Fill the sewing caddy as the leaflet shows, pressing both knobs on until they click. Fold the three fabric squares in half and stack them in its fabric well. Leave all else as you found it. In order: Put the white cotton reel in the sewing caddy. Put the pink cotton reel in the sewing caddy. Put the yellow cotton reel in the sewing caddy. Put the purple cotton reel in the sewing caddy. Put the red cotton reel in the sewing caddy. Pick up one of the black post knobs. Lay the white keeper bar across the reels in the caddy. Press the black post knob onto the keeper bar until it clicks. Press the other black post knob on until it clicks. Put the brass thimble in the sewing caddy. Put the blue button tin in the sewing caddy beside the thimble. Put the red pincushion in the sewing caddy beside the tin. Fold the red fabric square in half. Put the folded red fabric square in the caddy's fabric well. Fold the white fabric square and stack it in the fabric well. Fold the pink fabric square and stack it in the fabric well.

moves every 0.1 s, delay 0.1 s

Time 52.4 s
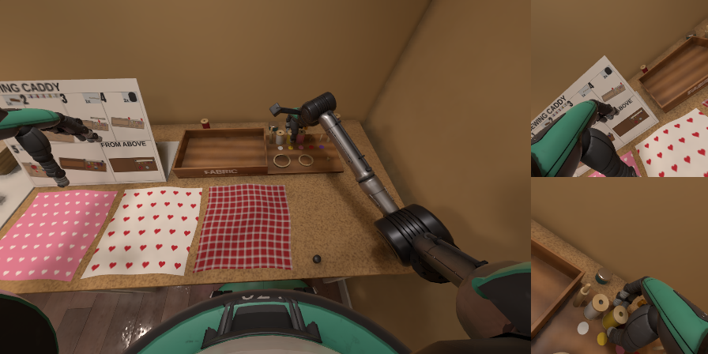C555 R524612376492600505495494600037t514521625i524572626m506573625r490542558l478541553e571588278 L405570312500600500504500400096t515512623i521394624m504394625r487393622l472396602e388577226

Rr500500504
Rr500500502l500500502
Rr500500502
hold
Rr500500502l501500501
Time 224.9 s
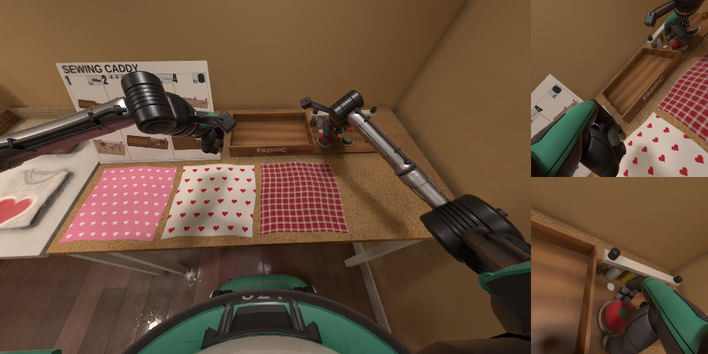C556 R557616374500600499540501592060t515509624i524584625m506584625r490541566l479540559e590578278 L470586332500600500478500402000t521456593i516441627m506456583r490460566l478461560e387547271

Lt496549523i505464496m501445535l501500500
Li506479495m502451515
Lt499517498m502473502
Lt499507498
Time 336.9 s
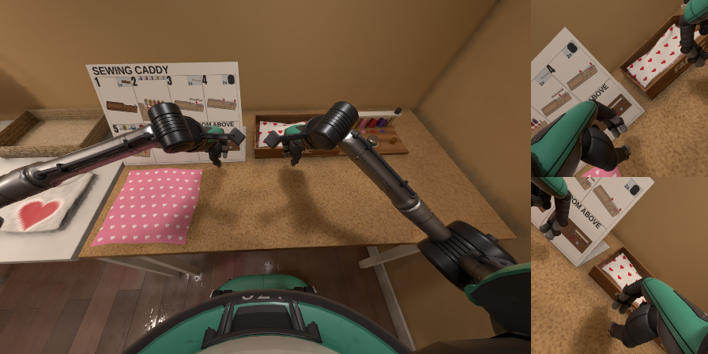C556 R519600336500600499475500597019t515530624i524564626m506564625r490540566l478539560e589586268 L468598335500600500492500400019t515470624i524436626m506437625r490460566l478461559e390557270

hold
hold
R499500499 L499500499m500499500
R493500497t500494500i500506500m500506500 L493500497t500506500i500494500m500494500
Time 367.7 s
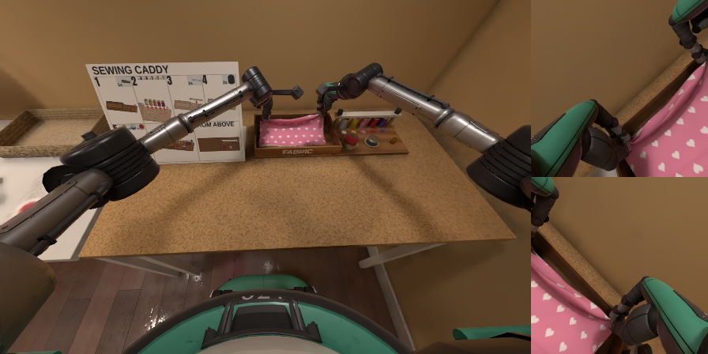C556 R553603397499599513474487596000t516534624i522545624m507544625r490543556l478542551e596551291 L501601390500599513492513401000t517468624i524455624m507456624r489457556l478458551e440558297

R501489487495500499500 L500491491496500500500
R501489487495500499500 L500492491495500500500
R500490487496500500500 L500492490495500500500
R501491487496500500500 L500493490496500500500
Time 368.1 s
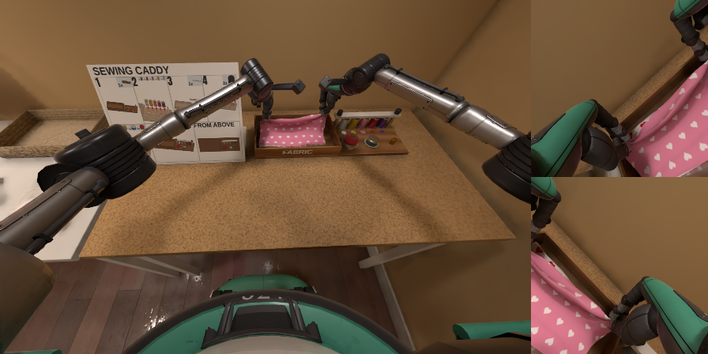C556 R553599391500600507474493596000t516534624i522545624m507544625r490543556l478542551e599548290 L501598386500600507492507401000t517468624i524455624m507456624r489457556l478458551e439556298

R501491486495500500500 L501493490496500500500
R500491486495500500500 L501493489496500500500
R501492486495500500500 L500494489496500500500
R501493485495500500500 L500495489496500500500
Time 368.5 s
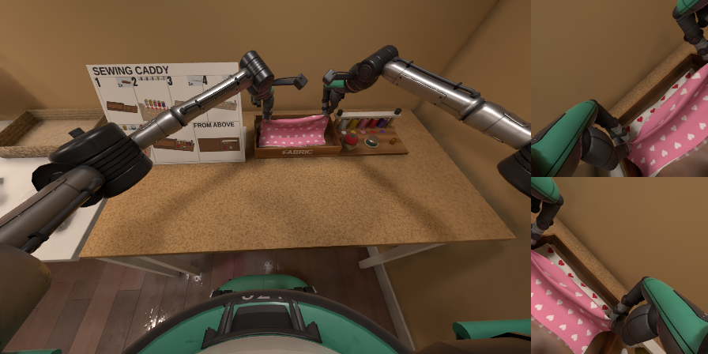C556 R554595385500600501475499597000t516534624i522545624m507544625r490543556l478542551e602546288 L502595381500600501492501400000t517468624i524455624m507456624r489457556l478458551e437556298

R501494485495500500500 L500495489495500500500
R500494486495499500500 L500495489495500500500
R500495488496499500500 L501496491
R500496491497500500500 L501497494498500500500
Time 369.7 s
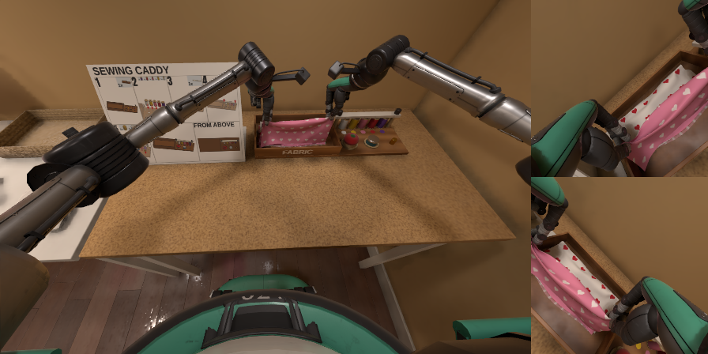C556 R554592377500600492474508596000t516534624i522545624m507544625r490543556l478542551e606544286 L502593375501600493492493401000t517468624i524455624m507456624r489457556l478458551e436555298

hold
hold
hold
hold
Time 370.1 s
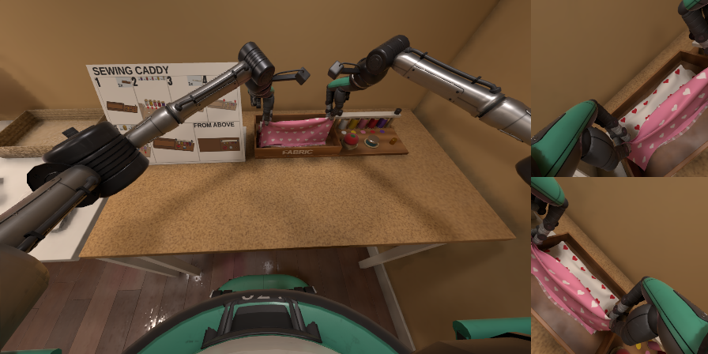C556 R554592377500600492474508596000t516534624i522545624m507544625r490543556l478542551e605544286 L502593375501600493492493401000t517468624i524455624m507456624r489457556l478458551e436555298

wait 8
R500498499 L500499500
R500497498499500500500
R500495498 L500499501
R499495498498500499500 L500499502
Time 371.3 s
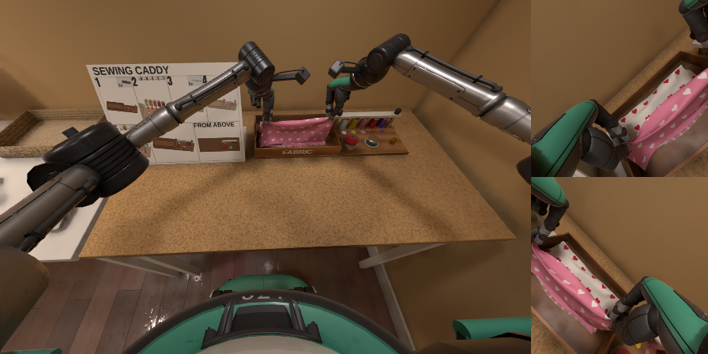C556 R554591377500600491474509596000t516534624i522545624m507544625r490543556l478542551e606544286 L502593375501600493492493401000t517468624i524455624m507456624r489457556l478458551e436555298

R499495497
R499496496498500500500 L500499501501500500500
R500497495498500500500 L500499502
R500499495498500500500
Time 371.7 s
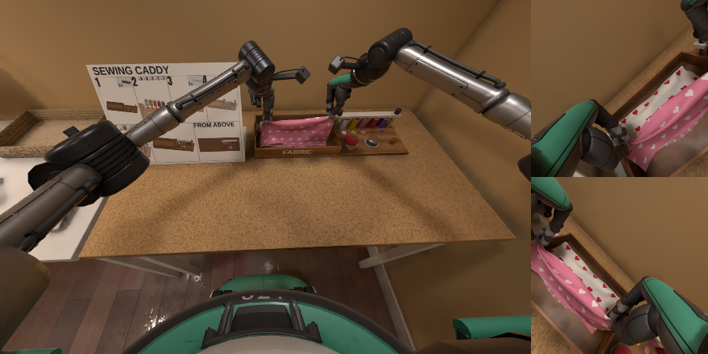C556 R554589375501599488474512596000t516534624i522545624m507544625r490543556l478542551e605543286 L502593376501600494492494401000t517468624i524455624m507456624r489457556l478458551e436555298

R500500495498500500500 L500499501
R500500496 L500499501
hold
hold
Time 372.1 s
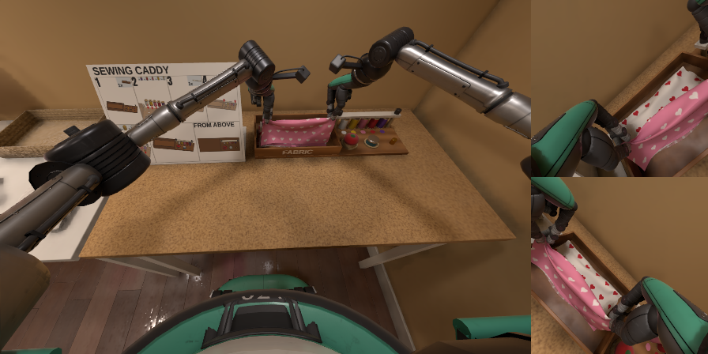C556 R554589373501599486474514596000t516534624i522545624m507544625r490543556l478542551e606543286 L502593377501600494492494401000t517468624i524455624m507456624r489457556l478458551e437555298

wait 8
R500501500 L500501500
R500504501 L499502500
R500506502501500500500 L499504501
R500506504502500501500 L499505502
R500506506502500501500 L500505503501500500500
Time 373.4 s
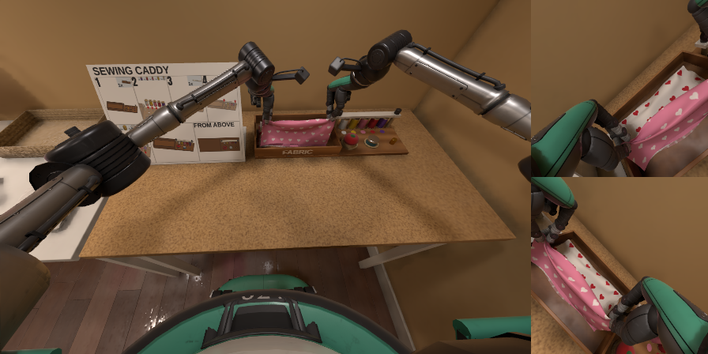C556 R554591374501599487474513596000t516534624i522545624m507544625r490543556l478542551e606544286 L502594377501600494492494401000t517468624i524455624m507456624r489457556l478458551e437555298

R500506507502500500500 L500504504
R499506507502500500500 L500504505502500500500
R499505507502500500500 L500504505
R500505508503500500500 L500504505502500500500
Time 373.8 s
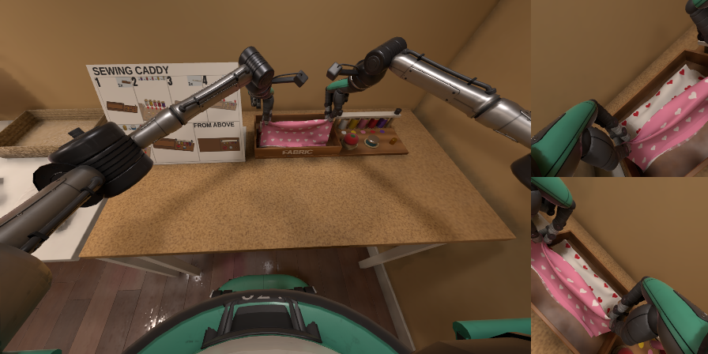C556 R553594377500599489474510596000t516534624i522545624m507544625r490543556l478542551e605545286 L502596379501600495492495400000t517468624i524455624m507456624r489457556l478458551e438556298

R500505508e497499503 L500503505502500500500
R500505508502500500500 L500504504502500500500
R500504508503500500500 L500504505502500500500
R500505507 L499504505502500500500
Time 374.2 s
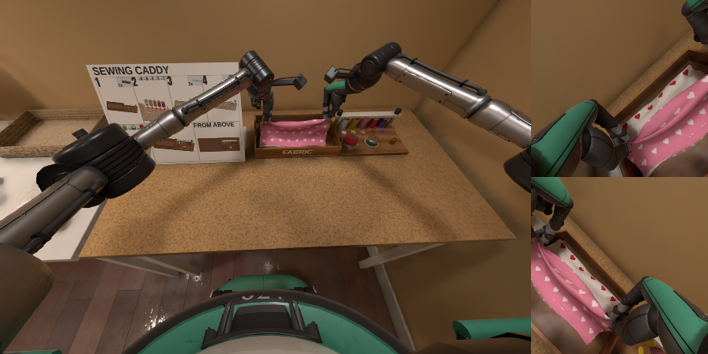C556 R553596381500600493474507596000t516534624i522545624m507544625r490543556l478542551e603545288 L502597381501600498492498400000t517468624i524455624m507456624r489457556l478458551e438556298

R500505507502501500500 L499504504502500500500
R499505507503500500500 L500504504
R499506507503500500500 L500504505502499500500
R500506507503500500500m498493495 L499504505502499500500
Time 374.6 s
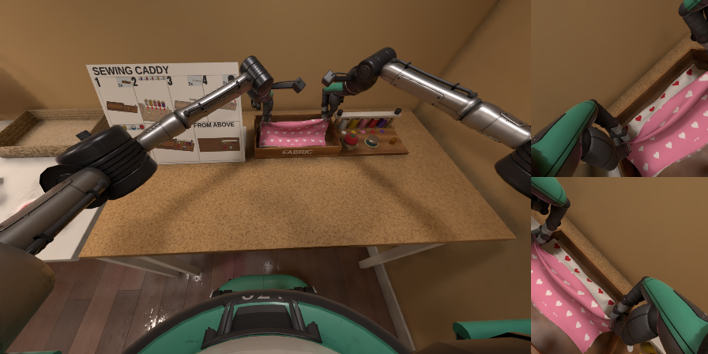C556 R553598384500600496474504596000t516534624i522545624m507544625r490543556l478542551e602547288 L501600383501600500492500400000t517468624i524455624m507456624r489457556l478458551e439557297

R500506507503500500500 L500505504502500500500
R500506507503500500500 L500504504502500500500
R499506507503500500500 L500504504502500500500
R499506507503500500500 L500504504502500500500
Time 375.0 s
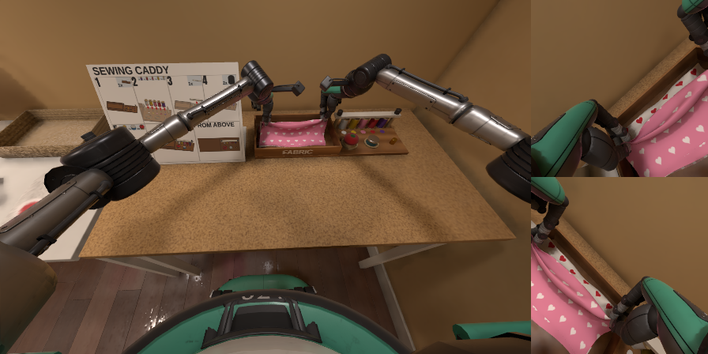C556 R553601387500600500474500597000t515534624i522545624m506544624r490543556l478542551e600548289 L501602386500600503493503400000t517468624i524455624m507456624r489457556l478458551e440558297

R500506507 L500504504502500500500
R500506506502500500500 L500505504502500500500
R499506506503500500500 L500505504502500500500
R500507506503500500500 L499505504502500500500
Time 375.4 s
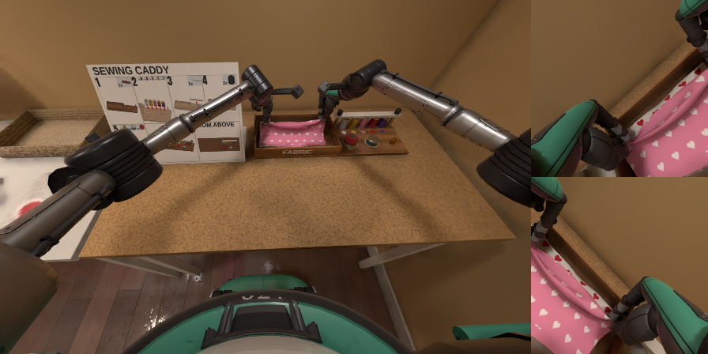C556 R553604390500600503474497596000t515534624i522545624m506544624r490543556l478542551e598550290 L501604388500600506493506400000t517468624i524455624m507456624r489457556l478458551e441558297

R500507506503500500500 L499505504502500500500
R500507505503500500500 L499505504502500500500e500498501
R500507505503500500500 L500505503502500500500
R500506505503500500500 L500503503
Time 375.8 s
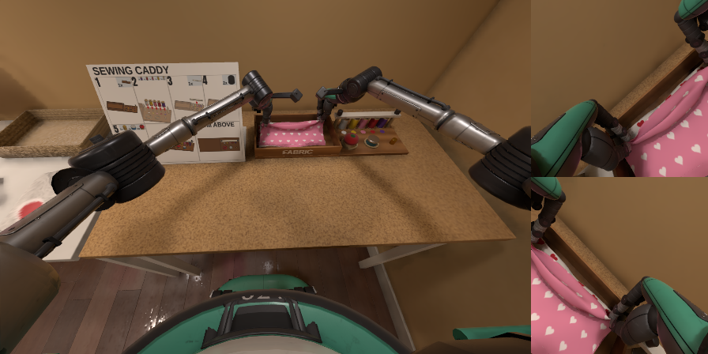C556 R553607393500600508474493596000t515534624i522545624m506544624r490543556l478542551e597551291 L501606390500600508493508401000t517468624i524455624m507456624r489457556l478458551e442558297

R499503504 L500502502
R500501501
R500500500
hold
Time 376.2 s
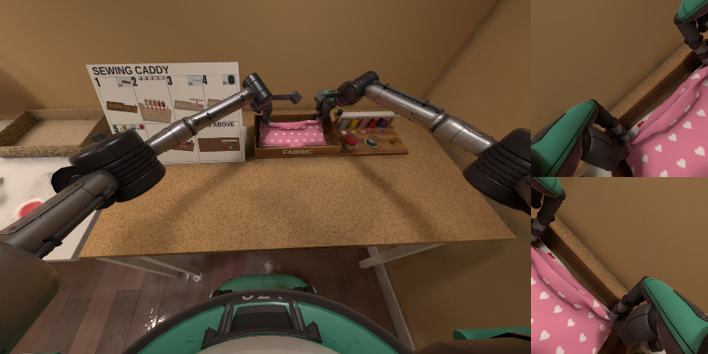C556 R553609395500599510474490596000t515534624i522545624m506544624r490543556l478542551e596552291 L501607391500600510493510401000t517468624i524455624m507456624r489457556l478458551e442558297

hold
L500500500
hold
Rr499500500 Li496508496
Rt501515495i500498499m500500498r499499502l500499501 L500499500t499485496i498502499m499500499r500501502l500500501
R500499500t500504498i502511502m501512500r500499503l501498505 L500499501t498495499i501491501m500489501r500501503l500501503
R500499501t500496500i502518502m501520502r500498508 Lt498502500i501483501m501481501r500502508l501503506
R500498501t500493501i501518502m500519502r500499505l501499506 L500498502t498506501i501483501m500481502r500501505l501502507
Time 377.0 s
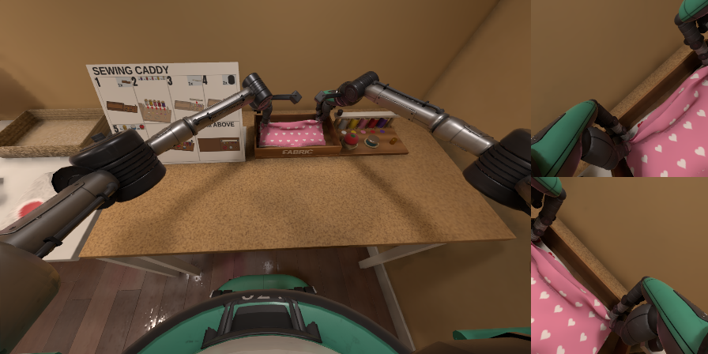C556 R553609395500599510474490596000t515535624i523547625m506547623r490542558l478541553e596552291 L501607391500600510493510401000t517466624i524452625m506453624r490458557l478459552e443558297

R500498501i500514499m500511501l500499504 L500498502i500488500m499488501
R500497501i500506499r500500502 L500498502r500500502
R500497501t500499500i500501499r500500502l500500502 L500498502t500501500
Rr500500502 L500497501m500501500r500500502
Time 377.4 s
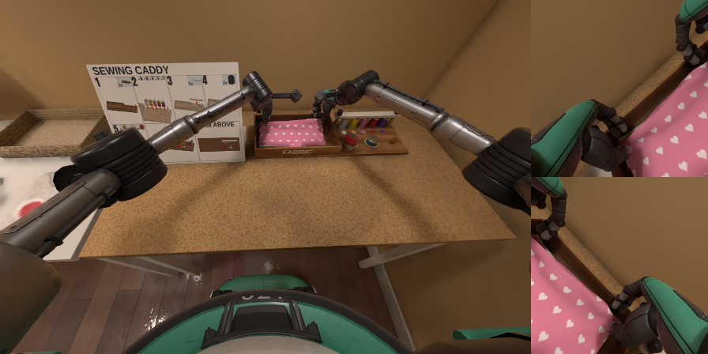C556 R553608395500599510474490596022t515529625i524566626m506565625r490541563l478539559e596552291 L501607392500600510493510401021t515471625i524435625m506435625r490459563l478461559e443558297

R500499500r500500502 Lr500500502
R500499500m500499500 L499499500
Lr500501501
hold
R500498500 L500499500
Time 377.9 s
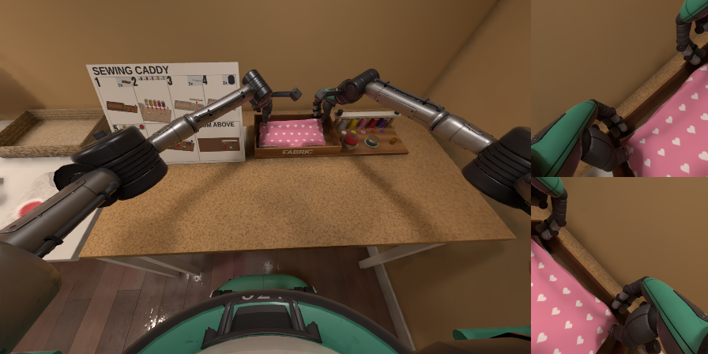C556 R553608396500599510474490596021t515529624i524565625m506565625r490540566l478539560e596552291 L501606392500600510493510401021t515471624i524435625m506436625r490460566l478461559e444557298

R500493500 L500494499
R500487499 L500488499
R501481494499501500500 L500481496
R502477489498501501500 L501478492500501500500
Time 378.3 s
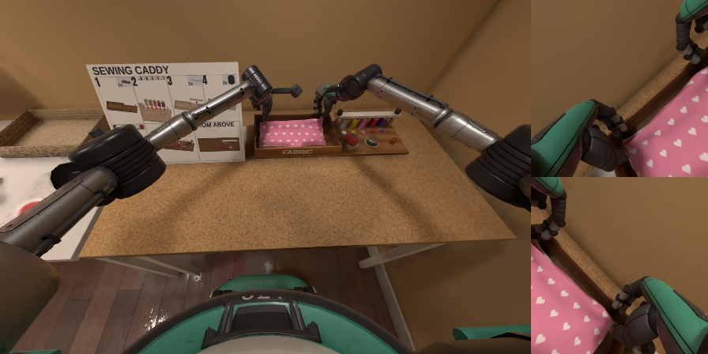C556 R553604395500600510474490596021t515529624i524565625m506564625r490540566l478539560e596551291 L501603392500600510493510401021t515471624i524435625m506436625r490460566l478461559e443557298

R504477483498500500500e516488492 L501478485499501500500
R505480479498500500500 L500481480
R506484475498500500500 L501485477498500500500
R506486474498500500500 L501487475497500500500
